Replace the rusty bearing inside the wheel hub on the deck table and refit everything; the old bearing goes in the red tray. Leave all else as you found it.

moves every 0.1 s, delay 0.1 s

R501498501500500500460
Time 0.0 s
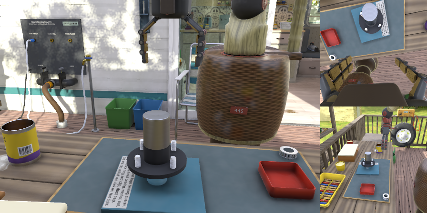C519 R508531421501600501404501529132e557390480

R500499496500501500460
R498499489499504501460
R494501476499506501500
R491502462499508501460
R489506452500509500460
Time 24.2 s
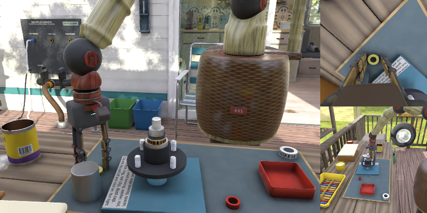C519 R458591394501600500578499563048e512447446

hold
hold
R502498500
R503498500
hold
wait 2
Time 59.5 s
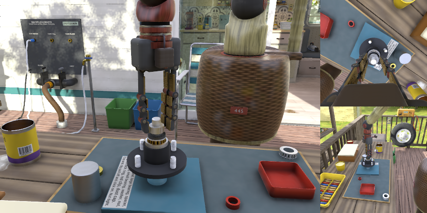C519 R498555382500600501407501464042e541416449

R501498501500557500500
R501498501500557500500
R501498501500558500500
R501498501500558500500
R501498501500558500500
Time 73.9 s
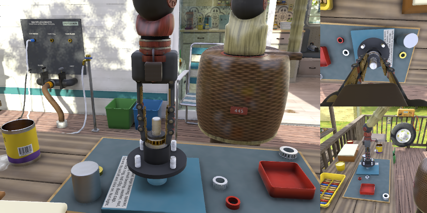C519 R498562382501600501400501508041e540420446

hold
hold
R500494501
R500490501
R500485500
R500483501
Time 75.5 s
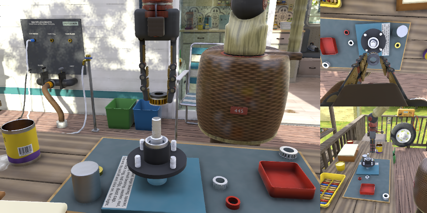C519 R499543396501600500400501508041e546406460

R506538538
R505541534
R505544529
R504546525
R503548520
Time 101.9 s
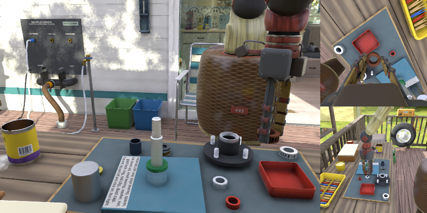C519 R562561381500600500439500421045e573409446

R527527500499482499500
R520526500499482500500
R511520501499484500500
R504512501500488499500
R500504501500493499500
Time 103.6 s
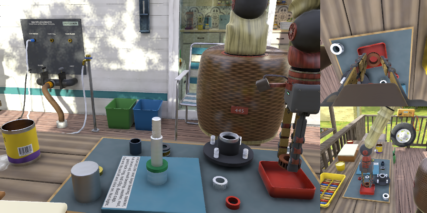C519 R575577381501600501473501404045e578419437

R496520504
R497522502
R499519501
R499513501
R500508501
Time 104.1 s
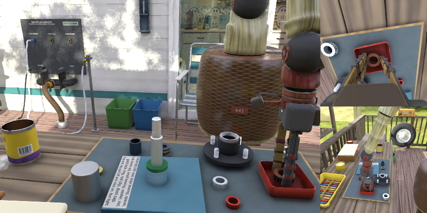C519 R573587382501600501473501404045e577426432

R499507502
R499503501
hold
hold
R499501501499500500510
R499499501
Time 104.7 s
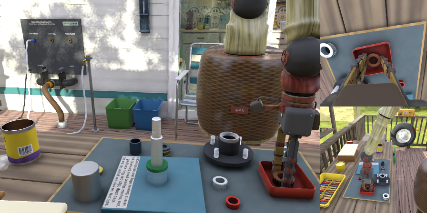C519 R573590382501600501473501404045e577428431

R500498501
R500498502
R500497502500500500500
hold
R499498501
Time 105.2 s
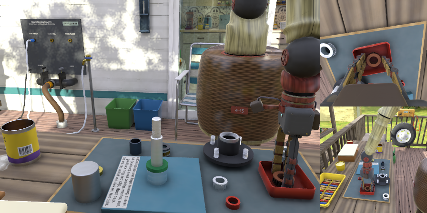C519 R573589382501600500473501404055e577427431

hold
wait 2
R500487502
R501475503500501500505
R505470510500503500500
R510475521500506500500
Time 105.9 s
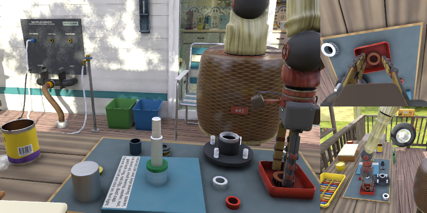C519 R574585382501600500473500404055e577424433

R517480533500508500500
R523484542500510500500
R526490547500511500500
R527496548501511499500
R525504545501511499500
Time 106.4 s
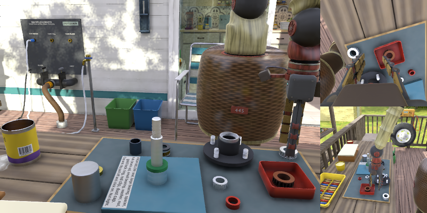C519 R583576399500600499459499409060e583412446

R521510539501511499500
R514514526501510499500
R506513513501508499500
R501508505
R500501502500501500500
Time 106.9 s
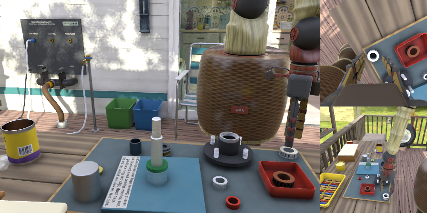C519 R592581416500600500443501418060e589412448

R500498501
hold
R499499501
R499502501
R499507501
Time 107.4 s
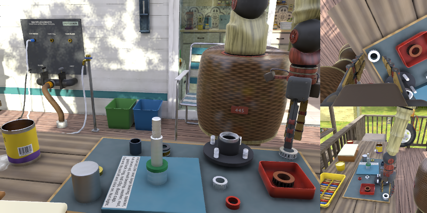C519 R592582416500600500442500419060e589413448

R499512501
R499515501
R499514501
R499511502
R500505501
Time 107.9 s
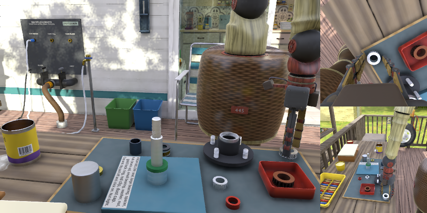C519 R592588416500600501442501419060e590418443

hold
hold
R499499501500500500475
hold
hold
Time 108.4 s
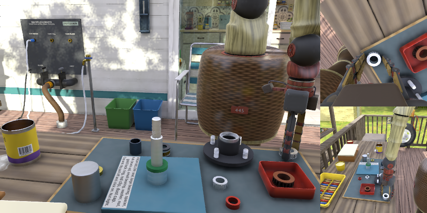C519 R592590416500600501442501419060e590420442

hold
hold
hold
hold
hold
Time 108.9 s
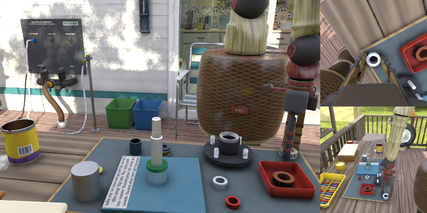C519 R592590416500600501442501419045e590420442

hold
hold
R499494501
R498488501
R492476498500504500500
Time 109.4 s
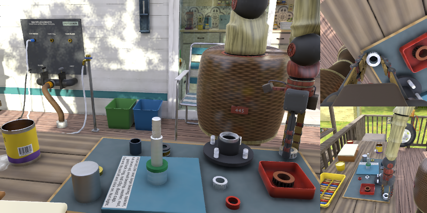C519 R592589416500600501442501419045e590419443

R484466495500508500500
R473461492500511500500
R463462489500512500500
R457464486500513500500
R455467485500514500500
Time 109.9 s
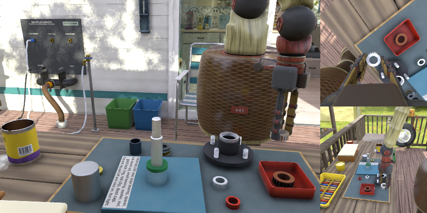C519 R580572412501600500430501429045e582408452

R454470486500514501500
R453471485500514501500
R452472485500514501500
R451474484501514501500
R450476484500514501500
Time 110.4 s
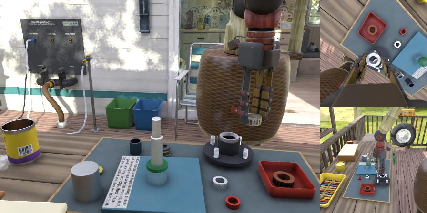C519 R558559404502600500415501447045e571401459

R450477484500514501500
R450477485500514501500
R449478484500514501500
R449480484500514501500
R449482484500514501500
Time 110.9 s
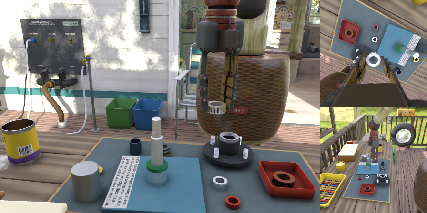C519 R530547394501600500404502472045e560401460

R449484484500514501500
R449486483500513501500
R451491484500513501500
R455497486500513501500
R469504490499512501500
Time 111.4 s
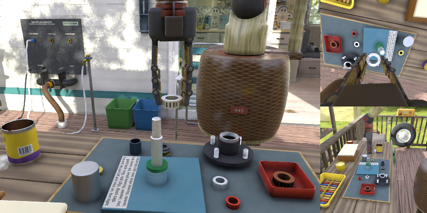C519 R504541385501600501400501496045e548406455

R485508495499510501500
R496505499
R501500501
hold
hold
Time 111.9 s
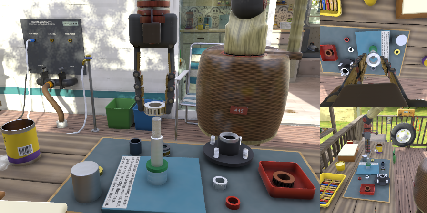C519 R497544382501600500400501508045e543410452

hold
hold
hold
R502498501
hold
hold
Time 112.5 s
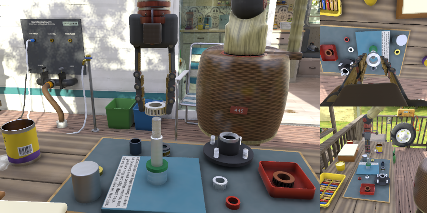C519 R497544382501600500400501507045e543410452

hold
R501508500
R501519500
R501529501
R501531500
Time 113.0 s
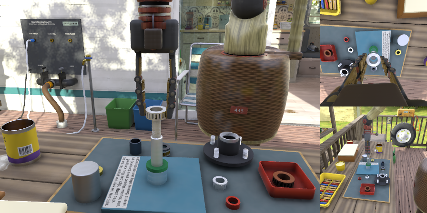C519 R498548382501600501400501507045e542412450

R501525501
R501518501
R501519501
R501526501
R501532501
